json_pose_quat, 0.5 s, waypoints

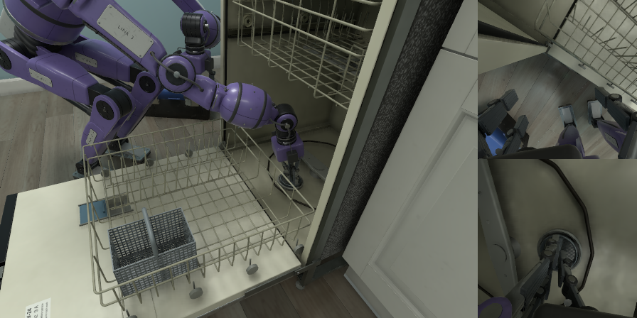R 797 21 191, 21 12 -97, -85 -47 -24, 5. L 401 97 384, 0 0 -100, 0 -100 0, 128. Camera 847 -764 855, -24 75 -62, 94 33 4
{"right": {"position": [0.797, 0.021, 0.191], "rotation": [0.104, -0.855, 0.505, -0.061], "gripper": 0.005}, "left": {"position": [0.401, 0.097, 0.384], "rotation": [0.000, 1.000, 0.001, 0.000], "gripper": 0.128}}

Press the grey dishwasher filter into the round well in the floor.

{"right": {"position": [0.796, 0.020, 0.192], "rotation": [0.104, -0.855, 0.505, -0.060], "gripper": 0.020}, "left": {"rotation": [0.000, 1.000, 0.000, -0.001]}}
